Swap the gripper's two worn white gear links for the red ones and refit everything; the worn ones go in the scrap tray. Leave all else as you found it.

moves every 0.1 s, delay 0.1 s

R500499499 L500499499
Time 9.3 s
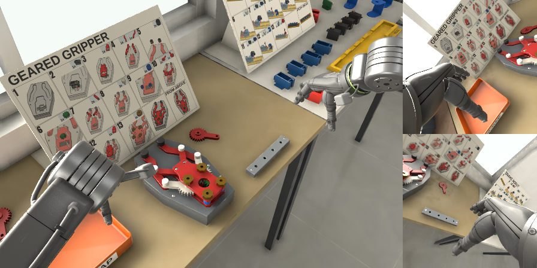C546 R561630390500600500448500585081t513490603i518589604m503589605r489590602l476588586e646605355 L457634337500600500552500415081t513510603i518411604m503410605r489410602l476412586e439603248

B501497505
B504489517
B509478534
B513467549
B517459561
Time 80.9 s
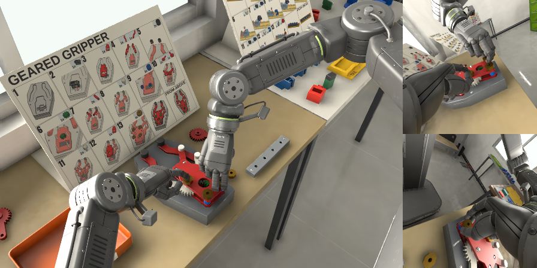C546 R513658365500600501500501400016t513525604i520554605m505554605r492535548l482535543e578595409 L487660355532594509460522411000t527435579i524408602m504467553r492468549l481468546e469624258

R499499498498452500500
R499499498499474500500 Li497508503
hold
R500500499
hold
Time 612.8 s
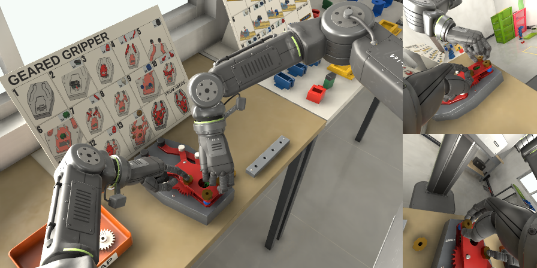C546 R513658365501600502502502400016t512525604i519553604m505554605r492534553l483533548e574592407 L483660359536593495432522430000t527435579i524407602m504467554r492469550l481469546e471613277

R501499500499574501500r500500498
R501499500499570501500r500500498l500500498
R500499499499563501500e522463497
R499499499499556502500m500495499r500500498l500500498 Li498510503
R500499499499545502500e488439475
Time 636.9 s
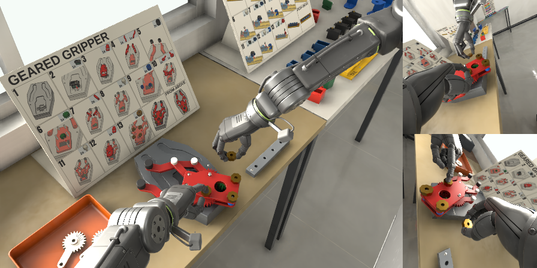C546 R518655382502600500401502488016t513526604i520554605m505554605r492535547l482534543e606587412 L499660344529595514480520404000t527435579i525403598m504467554r492469550l481469546e465599248

R479485490500461501500 Li501498499
R478488490500460501500 Li501499501
R477493489500460501500 Li500500501
R477497488499459501500 Li500501502
R477500488499459501500
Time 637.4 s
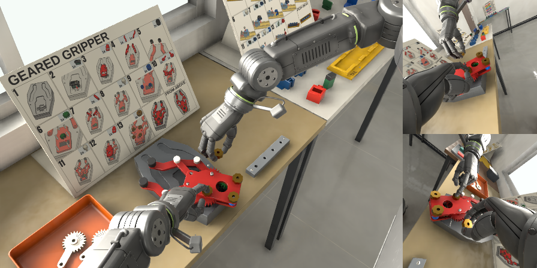C546 R509651378501600501422501438016t513526604i520554605m505554605r492535547l482534543e594590412 L499661344530594514480521404000t527435579i526403597m504467554r492469550l481469546e465599248

R478502488499460501500e454519493 Li500501502
R483506490499466501500e460516492 Li499502502
R489510493499474501500e470513493 Li499502502
R495509496500485501500
Li498503502
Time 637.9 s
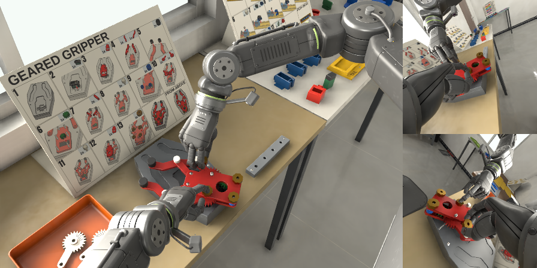C546 R502653374501600499459500409016t513526604i520554605m505554605r492535547l482534543e580596409 L499661344530594515480521404000t527435579i526404599m504467554r492469550l481469546e465599248

Li498503502
Li498503503
Li498504503
hold
Li498502502
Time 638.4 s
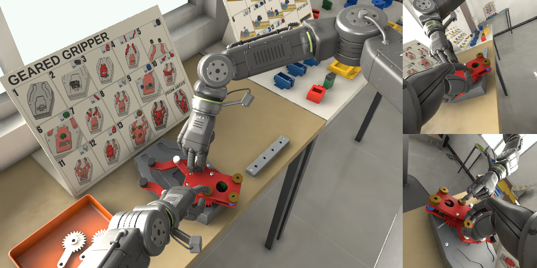C546 R502654374500600500462500407013t513528604i520553605m505554604r492535547l482534543e579596409 L499661344530594515480521404000t527435579i525405601m504467554r492469550l481469546e465599248

Rr500501500l500501499 L501502499i498504502
R501498500
R501492500 Li498505502
R501487501500502500500 Li498505502
R504485505500509500500t500507498i499497499m500496499 Li498505502
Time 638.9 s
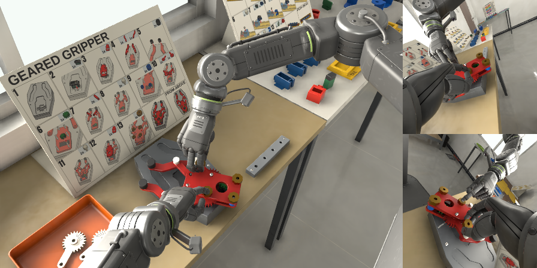C546 R502652374500600500462500408015t513526604i520553605m505555605r492536547l482535543e580595409 L499660344530594515480522405000t527435579i525405601m504467554r492469550l481469546e465599248

R507487510500518500500 Li497506503
R512491516500529500500e530486506 Li497507503
R515496521500536500500i499496499
R516500522500540500500t501509498i499495499m500495498
R515502522500540500500t501510497m500494498 Li498507503
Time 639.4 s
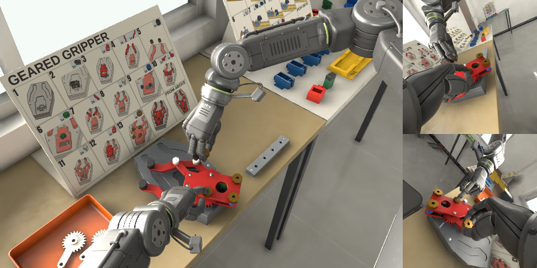C546 R505649379500600500435500424015t513526604i520554605m505555605r492536547l482535543e592590411 L499660344530594515480522405000t527435579i524406601m504467554r492469550l481469546e465600248

R514507520500540500500
R513511518500540500500i499494499
R513515517500540500500
R512517516500541500500t500510497e514498500
R512520515500542500500e510506501
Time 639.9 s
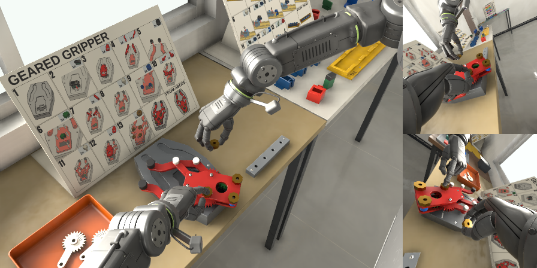C546 R511653388501600500404501471015t513527604i520553606m504555605r492536547l482535543e602586412 L499660344530594515480522405000t527435579i524407602m504467554r492469550l481469546e465600248

R510521514500544500500
R509523513500544500500 Li498506502
R507523512500545501500
R505525509501544501500 Li498507502
R504526506501542500500
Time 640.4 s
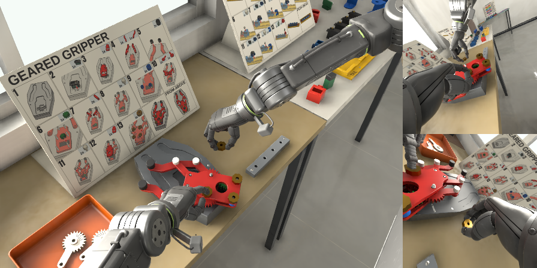C546 R515662393501600499405501530015t513527604i520553606m504555605r492536547l482535543e602593413 L499660344530594515480522405000t527435579i524407601m504467554r492469550l481469546e465599248

R502525503501536500500e475517500
R501524501501527500500e475512499
R500520500501516500500e482510499 Li498508503
R501516499
R501510499 Li498509503
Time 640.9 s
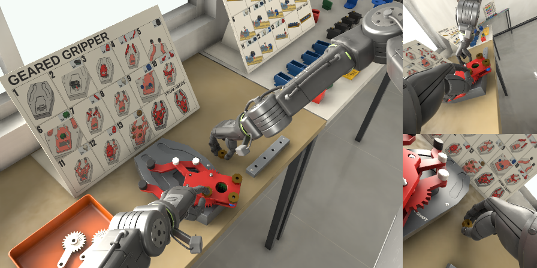C546 R515672395500600499424501565015t513527604i520553606m504555605r492536547l482535543e595598412 L499660344530594515480522405000t527435579i524406601m504467554r492469550l481469546e465599248

hold
hold
hold
Li498509504
Rt500507498i499496498m501496498 Li498510504
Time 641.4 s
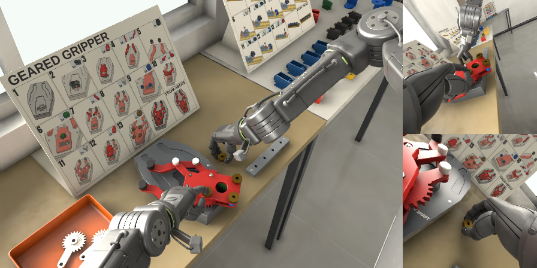C546 R515673395500600500425500566015t513527604i520553606m504555605r492536547l482535543e594599412 L499660344530594515480522405000t527435579i524407601m504467554r492469550l481469546e465600248

Rt500503499i500499499m500498499
Rt500499500i500501500m500501500
Rt500499500i500501500m500501500
Rt500498500i500502500m500502500
Rt500498500i500503500m500503500
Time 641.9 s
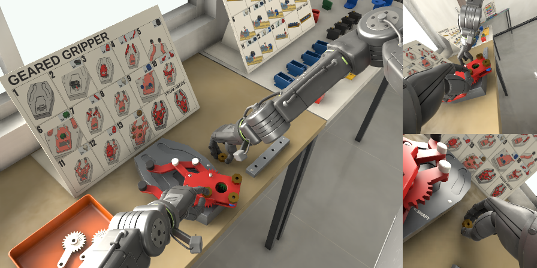C546 R515674395500600500425500566018t513524604i520555605m505556605r492536547l482535543e594599412 L499660344530594515480522405000t527435579i524408602m504467554r492469550l481469546e465599248

Rt500497500i500504500m500504500
Rm500502500
Rm500499500 Li498508502
Rm500499500
R500499499
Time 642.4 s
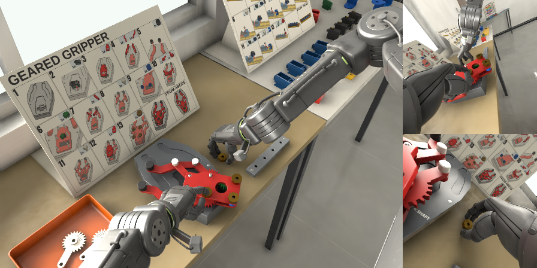C546 R515674395500600500425501566024t513522604i520558605m505559605r492536547l482535543e594599412 L499660344530594515480522405000t527435579i524408602m504467554r492469550l481469546e465600248

R500495499
R500489499i500502500r500500501l500500501
R500479500t500499500i500501500r500499504
R500471500r500499503l500499503
R500465500t500498500r500499506l501498505 Li498509503
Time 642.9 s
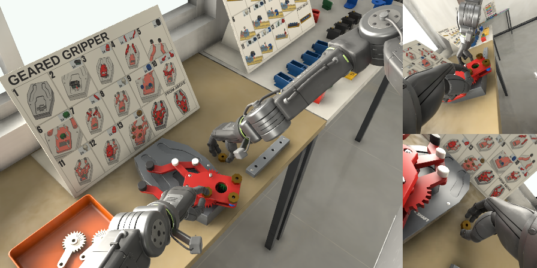C546 R515668395500600500425500566026t513521604i521560605m505559605r492535550l482535544e596597413 L499660344530594515480522405000t527435579i524407602m504467554r492469550l481469546e465600247

R500462500m501501500e507481499
R500465499l500500503e504482498
R500471500i499499500l500500501
R501481499r500500501l500500502
Rl500500501
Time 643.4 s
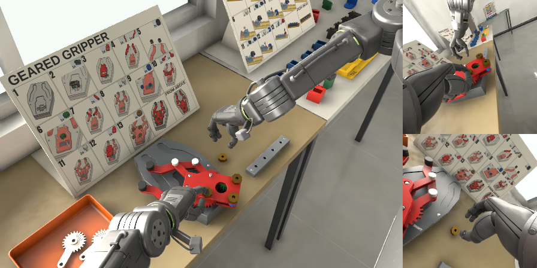C546 R515656395500600500425500566027t513519604i520559605m506559605r492534555l482533549e598590412 L499660344530594515480522405000t527435579i524407602m504467554r492469550l481469546e465600247

Rl500500501
R500499500 Li498509504
hold
hold
hold
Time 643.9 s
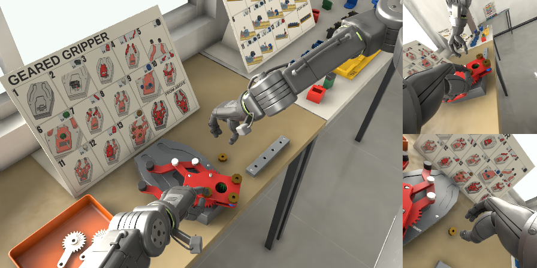C546 R515655395500600500425501566027t513519604i520559605m506559605r492534555l482533550e599590412 L499660344530594516480522405000t527435579i524409603m504467554r492469550l481469546e465600247

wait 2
Rt500498501i500503501m500498499
Rt500490502i499512502m499488492
Rt500480501i496522501m499480478 Li498507502
Rt500475499i494524498m499482468
Rt500480497i494517496m501490471 Li499506502
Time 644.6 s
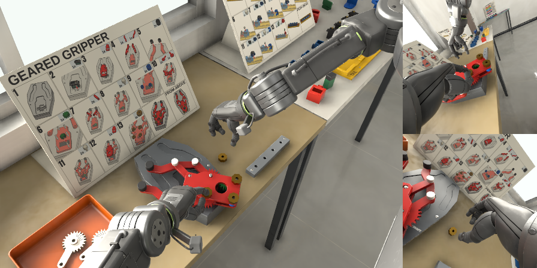C546 R515655395501600500425501566042t512505606i517577607m504542589r492534555l482533550e598590412 L499660344530594516480522405000t527435579i524409603m504467554r492469550l481469546e465600247

Ri497508497 Li499506501
Rm501498493
Rm500500495
hold
Li498508503
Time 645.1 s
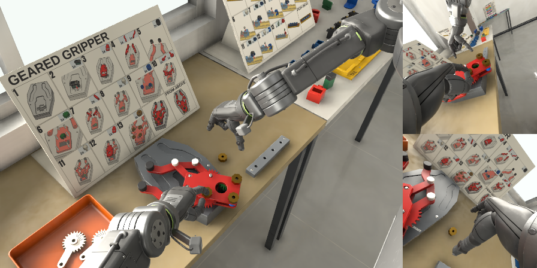C546 R515655395501600500425501566059t512490603i513585605m505536563r492534555l482533550e598590412 L499660344530594515480522405000t527435579i524407601m504467554r492469550l481469546e465600247

hold
R500499499t500507501i499498500
R500496497500498500500t500513501i500492500
R499491494499496501500t500516501i500489500
R499483490497491502500t500514500
R498476484495487503500t500514500i500491499
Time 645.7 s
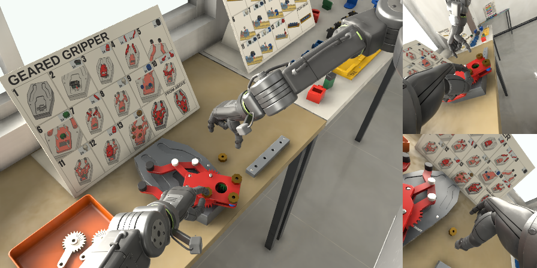C546 R515653394500600499423500564039t513504604i513575606m505537562r492534555l482533550e599589412 L499660344530594515480522405000t527435579i524408602m504467554r492469550l481469546e465600247

R496476477493481505500t500513500i500489500
R493480470491476506500t500510500i500488500
R491487464490473507500t500501500i500497500e506499500
R490493461491473508500t501506499i501493499m500500498r500500498l500500499e501501500
R490498462492477508500t500501500i500496500m501500500r500499500l501500500
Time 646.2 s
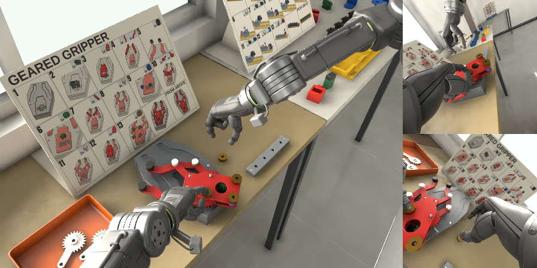C546 R512646383495599488408500540020t513517604i513563605m505537562r492534555l482533550e603588412 L499660344530594515480522405000t527435579i524408602m504467554r492469550l481469546e465600247

R491503464494482507500i500497500
R491506469495488504500t500505499i500494499m500500499r500500499l500500499
R492508472t500499500i500499500m499500501r500500501l500500501 Li498508503
R493509475498497501500t500504499i500496499m499500500r500501500l499500500
R493510477t500498501i500503501m500500501r500500501l500500501
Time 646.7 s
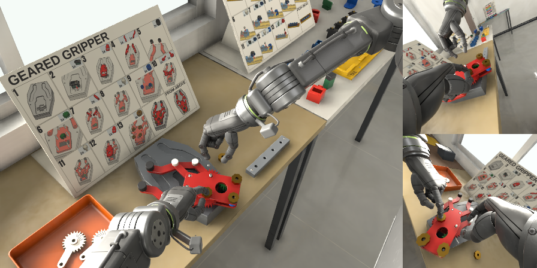C546 R508647368492598480402496520012t513521604i513556605m505536562r492534555l482533550e598590412 L499660344530594515480522405000t527435579i524408602m504467554r492469550l481469546e465600247

R494509479i499503501
R495508482
R497505488
hold
hold
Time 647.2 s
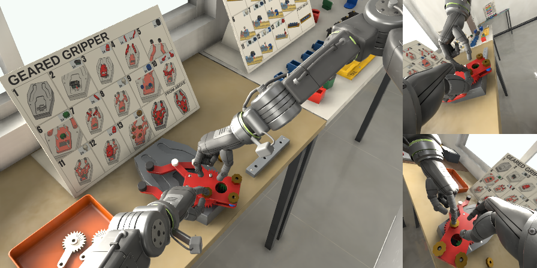C546 R507650362492598479402496520015t513520605i512559606m505536562r492534555l482533550e592592412 L499660344530594515480522405000t527435579i524408602m504467554r492469550l481469546e465600247

R500500499
hold
Li499507503
hold
hold
hold
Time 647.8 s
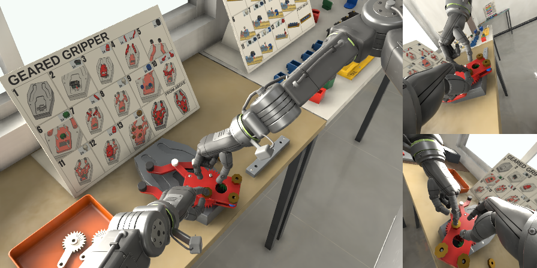C546 R506650362492597479402496520015t513520605i512559606m505536562r492534555l482533550e592592412 L499660344530594516480522405000t527435579i524409603m504467554r492469550l481469546e465600247

Li498506502
hold
Li498505502
hold
Li498505502
R500501499
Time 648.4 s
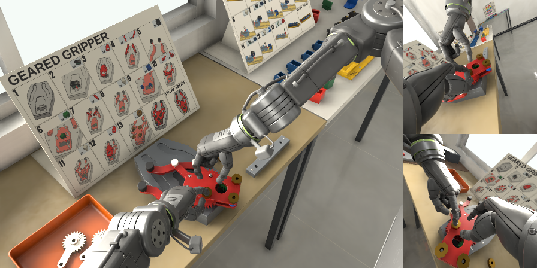C546 R506650362492597479402496520015t513520605i512559606m505536562r492534555l482533550e592592412 L499660344530594515480522405000t527435579i524408602m504467554r492469550l481469546e465600247

R499505496
R499510493501499500500 Li499505501
R498513492e491505500 Li499504501
R498514493e490505499
R499512495
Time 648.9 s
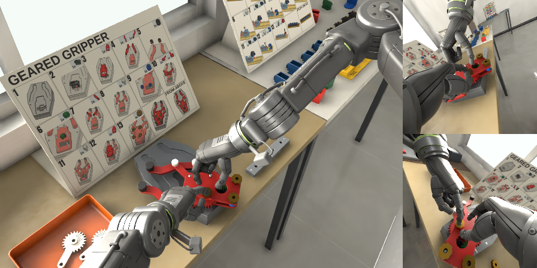C546 R506654360492598480402496519015t513520605i512559606m505536562r492534555l482533550e589594411 L499660344530594515480522405000t527435579i524407602m504467554r492469550l481469546e465600247

R500511497
R500508499
R500506500
Li499502501
Li500501501
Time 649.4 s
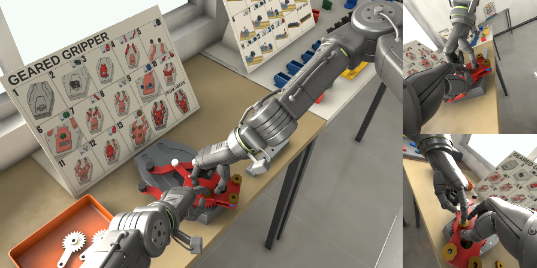C546 R505656359492598480402495519015t513520605i514559606m506536562r492533556l482533550e588595411 L499660344530594515480522405000t527435579i524407601m504467554r492469550l481469546e465599248

Li500502501
Li500501501
hold
R501505500
Li500501501
R501505500
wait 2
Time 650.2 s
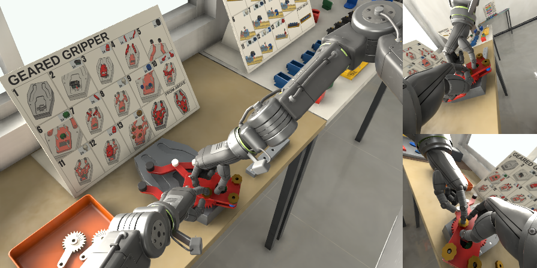C546 R505656359492598480402495519016t513520605i514559606m506536562r492533556l482533550e588595411 L499660344530594515480522405000t527435579i524407601m504467554r492469550l481469546e465600247

L501502501
L501500500
L500496500
L500495500
L499495499i500501500
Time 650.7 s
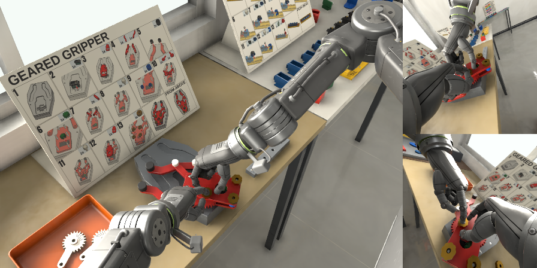C546 R505656359491598480402495519015t513520605i513559606m506536562r492533556l482533550e588595411 L499660344529595514480520404000t527435579i524409602m504467554r492469550l481469546e465599248

Rt499500500 L499494499
L500494499
L500493499i501498499
L500493499
hold
